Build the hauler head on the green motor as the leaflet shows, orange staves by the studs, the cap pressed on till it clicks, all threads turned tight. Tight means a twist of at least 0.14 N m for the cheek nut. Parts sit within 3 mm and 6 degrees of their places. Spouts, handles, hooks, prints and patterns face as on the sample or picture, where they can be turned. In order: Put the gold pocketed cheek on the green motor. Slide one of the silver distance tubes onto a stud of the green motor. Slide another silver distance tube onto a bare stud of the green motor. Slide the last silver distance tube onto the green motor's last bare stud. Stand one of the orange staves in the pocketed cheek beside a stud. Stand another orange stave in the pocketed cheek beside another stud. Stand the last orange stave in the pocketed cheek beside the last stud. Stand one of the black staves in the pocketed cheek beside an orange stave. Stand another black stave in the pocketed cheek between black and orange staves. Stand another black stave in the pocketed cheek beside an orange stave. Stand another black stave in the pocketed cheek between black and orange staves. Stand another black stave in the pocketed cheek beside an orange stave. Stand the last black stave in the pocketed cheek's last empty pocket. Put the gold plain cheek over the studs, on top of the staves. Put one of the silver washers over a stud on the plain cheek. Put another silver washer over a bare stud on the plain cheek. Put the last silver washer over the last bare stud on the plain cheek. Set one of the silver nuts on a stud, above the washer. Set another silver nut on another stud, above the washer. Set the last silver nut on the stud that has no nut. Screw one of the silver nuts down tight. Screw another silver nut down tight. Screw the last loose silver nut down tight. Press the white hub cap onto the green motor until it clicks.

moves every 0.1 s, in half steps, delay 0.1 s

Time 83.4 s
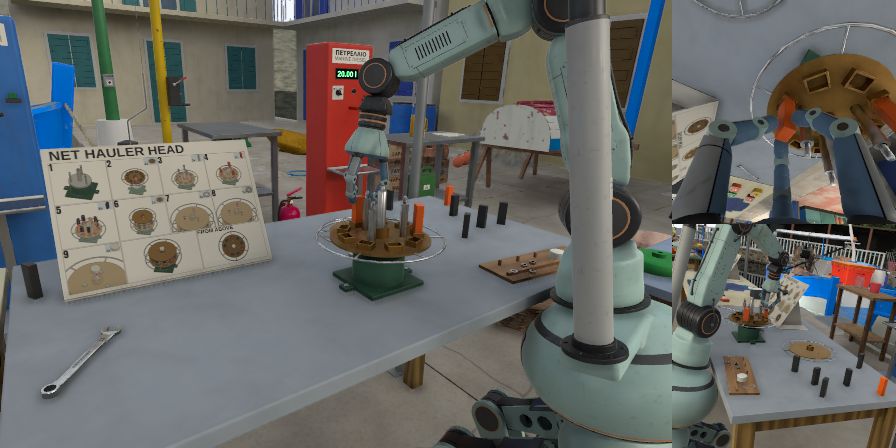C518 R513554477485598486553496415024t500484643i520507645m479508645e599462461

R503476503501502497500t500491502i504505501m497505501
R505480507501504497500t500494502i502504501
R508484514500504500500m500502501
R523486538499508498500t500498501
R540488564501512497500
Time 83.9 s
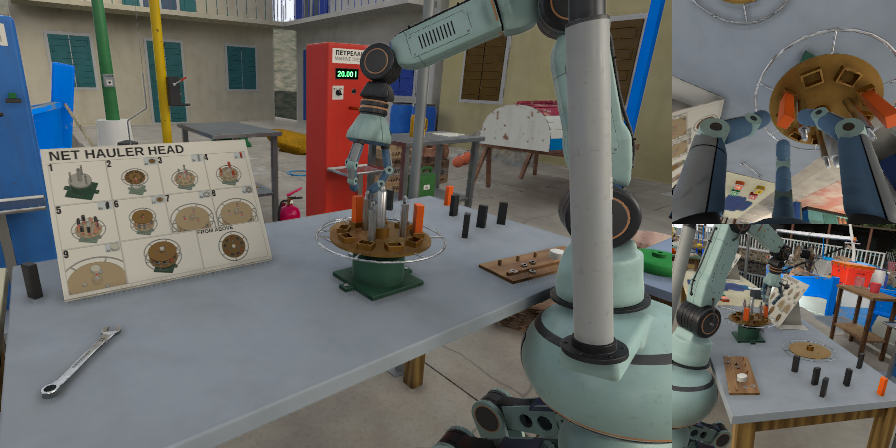C518 R514547479486598487551496414038t500473646i524513646m476513646e602461460

R551496580501516497500
R556506587500518496500
R558508591502518495500
R558508591502518495500i500501500
R560508592502518495500
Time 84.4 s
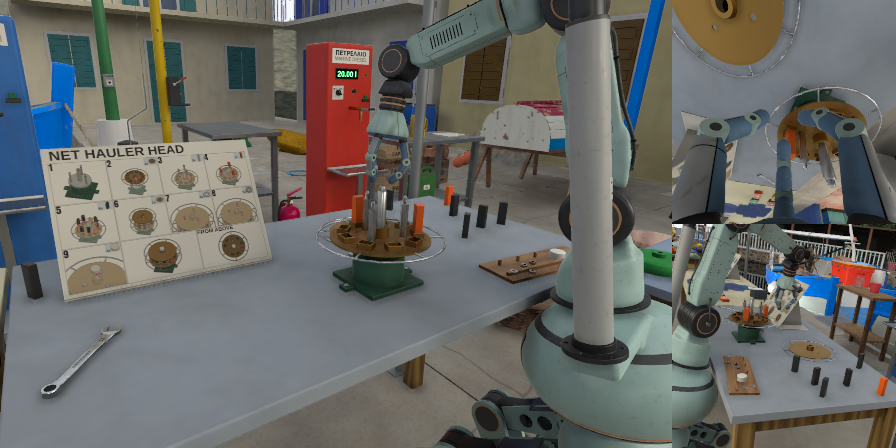C518 R528547500487599489538495408039t500473646i524513646m476514647e605461461

R558508593503518497500
R558510591503518497500
R558510593502518495500
R558508593502518495500
R558510591502518495500
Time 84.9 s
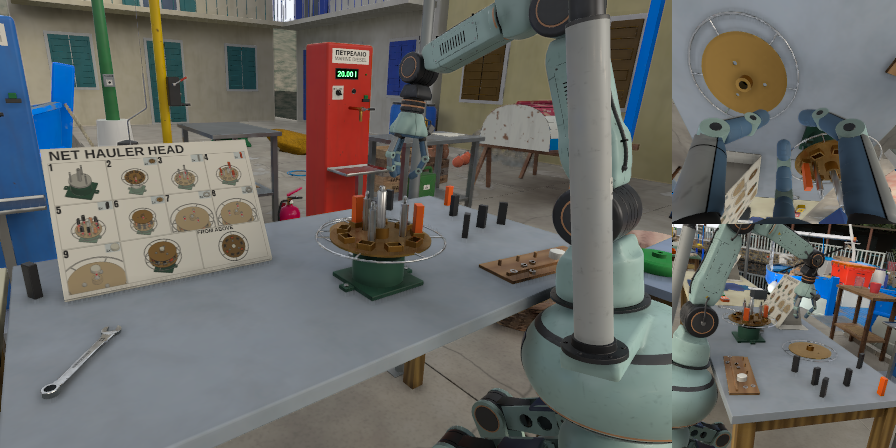C518 R544549525488599492521495402039t500473646i524514646m476514647e603462466

R558510593502518495500
R558508591502518495500
R558508591502518495500
R558510591503518497500
R558510591503518497500
